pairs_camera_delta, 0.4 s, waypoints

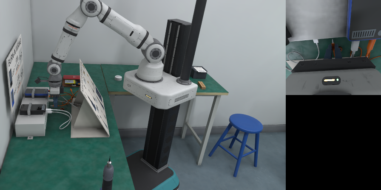R -486 54 1506, -11 88 46, -24 -47 85, 8. Base. Camera 828, 13 -89 -44

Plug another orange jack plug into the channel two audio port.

position x=+0 y=+5 z=+3 rotation rx=+0.0 ry=+0.0 rz=+0.0 grip=-8 | base forward=+0 left=+0 turn_left=+0.0
